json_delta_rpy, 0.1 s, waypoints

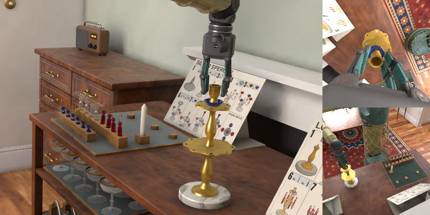R 742 -558 333, 0 0 -100, -71 70 0, 40. Base. Camera -111 -1728 657, 49 83 -26, 87 -49 7

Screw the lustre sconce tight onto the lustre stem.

{"arm": {"position": {"x": 0.4, "y": 0.4, "z": -0.1}, "rotation": {"roll": 0.1, "pitch": 0.0, "yaw": 6.7}}}
